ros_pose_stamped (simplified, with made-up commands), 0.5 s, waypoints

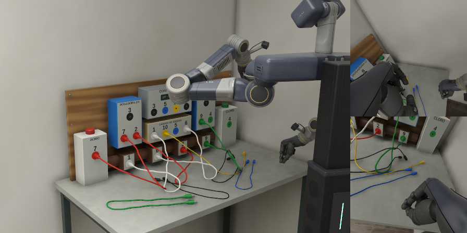R 332 -39 81, -7 34 -94, 98 20 0, 0, tips 9 46 121, 21 48 125, 6 44 70, -10 41 62, -21 40 56. L 342 107 429, -11 -32 -94, -91 41 -3, 13, tips 17 -27 106, 17 -67 108, 6 -43 74, -10 -40 66, -21 -39 60. Base. Camera -1312 861 769, 94 -22 -26, -23 -97 1
right_pose: {position: {x: 0.3321, y: -0.0393, z: 0.0806}, orientation: {x: -0.623, y: -0.763, z: -0.110, w: 0.136}}
right_gripper: {position: 0.0000}
right_thumb: {thumb_x: 0.0092, thumb_y: 0.0461, thumb_z: 0.1212}
right_index: {index_x: 0.0212, index_y: 0.0479, index_z: 0.1249}
right_middle: {middle_x: 0.0059, middle_y: 0.0437, middle_z: 0.0699}
right_ring: {ring_x: -0.0097, ring_y: 0.0406, ring_z: 0.0622}
right_little: {little_x: -0.0214, little_y: 0.0400, little_z: 0.0561}
left_pose: {position: {x: 0.3416, y: 0.1073, z: 0.4290}, orientation: {x: 0.533, y: -0.828, z: 0.106, w: 0.137}}
left_gripper: {position: 0.0126}
left_thumb: {thumb_x: 0.0170, thumb_y: -0.0274, thumb_z: 0.1062}
left_index: {index_x: 0.0174, index_y: -0.0665, index_z: 0.1076}
left_middle: {middle_x: 0.0064, middle_y: -0.0433, middle_z: 0.0737}
left_ring: {ring_x: -0.0096, ring_y: -0.0399, ring_z: 0.0658}
left_little: {little_x: -0.0211, little_y: -0.0387, little_z: 0.0597}
base: {forward: 0.0000, left: 0.0000, turn_left: 0.000}

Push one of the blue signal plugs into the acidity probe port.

right_pose: {position: {x: 0.3313, y: -0.0394, z: 0.0816}, orientation: {x: -0.626, y: -0.760, z: -0.108, w: 0.134}}
right_gripper: {position: 0.0001}
right_thumb: {thumb_x: 0.0108, thumb_y: 0.0459, thumb_z: 0.1214}
right_index: {index_x: 0.0212, index_y: 0.0481, index_z: 0.1251}
right_middle: {middle_x: 0.0059, middle_y: 0.0437, middle_z: 0.0681}
right_ring: {ring_x: -0.0097, ring_y: 0.0415, ring_z: 0.0609}
right_little: {little_x: -0.0210, little_y: 0.0399, little_z: 0.0560}
left_pose: {position: {x: 0.3392, y: 0.1058, z: 0.4290}, orientation: {x: 0.534, y: -0.828, z: 0.107, w: 0.136}}
left_gripper: {position: 0.0128}
left_thumb: {thumb_x: 0.0164, thumb_y: -0.0271, thumb_z: 0.1063}
left_index: {index_x: 0.0170, index_y: -0.0679, index_z: 0.1073}
left_middle: {middle_x: 0.0064, middle_y: -0.0439, middle_z: 0.0730}
left_ring: {ring_x: -0.0096, ring_y: -0.0398, ring_z: 0.0658}
left_little: {little_x: -0.0209, little_y: -0.0387, little_z: 0.0597}
base: {forward: 0.0092, left: -0.0405, turn_left: -0.149}
